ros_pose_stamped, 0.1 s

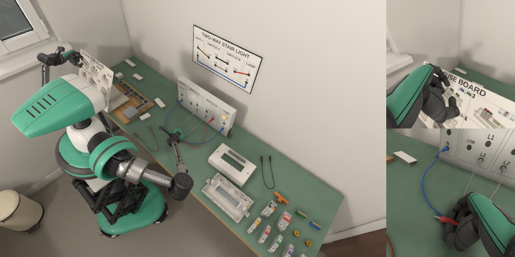R 438 -103 -3, -7 44 -90, 99 16 0, 3, tips 18 32 107, 19 56 109, 6 44 74, -10 40 66, -21 39 59. L 292 525 345, 57 -25 -78, -56 -81 -16, 13, tips 17 -27 106, 17 -67 107, 7 -43 74, -10 -40 66, -22 -39 60. Base. Camera -54 -719 1146, 45 39 -80, 68 -73 2
right_pose: {position: {x: 0.4377, y: -0.1027, z: -0.0027}, orientation: {x: -0.629, y: -0.743, z: -0.147, w: 0.174}}
right_gripper: {position: 0.0029}
right_thumb: {thumb_x: 0.0177, thumb_y: 0.0319, thumb_z: 0.1069}
right_index: {index_x: 0.0187, index_y: 0.0557, index_z: 0.1091}
right_middle: {middle_x: 0.0060, middle_y: 0.0438, middle_z: 0.0744}
right_ring: {ring_x: -0.0100, ring_y: 0.0403, ring_z: 0.0660}
right_little: {little_x: -0.0213, little_y: 0.0392, little_z: 0.0592}
left_pose: {position: {x: 0.2921, y: 0.5250, z: 0.3447}, orientation: {x: 0.893, y: -0.306, z: 0.331, w: 0.026}}
left_gripper: {position: 0.0132}
left_thumb: {thumb_x: 0.0169, thumb_y: -0.0271, thumb_z: 0.1063}
left_index: {index_x: 0.0172, index_y: -0.0675, index_z: 0.1074}
left_middle: {middle_x: 0.0067, middle_y: -0.0432, middle_z: 0.0739}
left_ring: {ring_x: -0.0101, ring_y: -0.0403, ring_z: 0.0663}
left_little: {little_x: -0.0215, little_y: -0.0386, little_z: 0.0598}
base: {forward: 0.0000, left: 0.0000, turn_left: 0.000}

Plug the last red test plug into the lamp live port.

right_pose: {position: {x: 0.4371, y: -0.1023, z: -0.0032}, orientation: {x: -0.629, y: -0.743, z: -0.147, w: 0.175}}
right_gripper: {position: 0.0000}
right_thumb: {thumb_x: 0.0187, thumb_y: 0.0439, thumb_z: 0.1009}
right_index: {index_x: 0.0207, index_y: 0.0457, index_z: 0.1022}
right_middle: {middle_x: 0.0060, middle_y: 0.0438, middle_z: 0.0714}
right_ring: {ring_x: -0.0100, ring_y: 0.0403, ring_z: 0.0630}
right_little: {little_x: -0.0213, little_y: 0.0392, little_z: 0.0562}
left_pose: {position: {x: 0.2922, y: 0.5251, z: 0.3447}, orientation: {x: 0.893, y: -0.306, z: 0.331, w: 0.026}}
left_gripper: {position: 0.0133}
left_thumb: {thumb_x: 0.0169, thumb_y: -0.0269, thumb_z: 0.1058}
left_index: {index_x: 0.0174, index_y: -0.0679, index_z: 0.1071}
left_middle: {middle_x: 0.0067, middle_y: -0.0432, middle_z: 0.0740}
left_ring: {ring_x: -0.0102, ring_y: -0.0403, ring_z: 0.0656}
left_little: {little_x: -0.0213, little_y: -0.0386, little_z: 0.0598}
base: {forward: -0.0001, left: 0.0000, turn_left: 0.000}
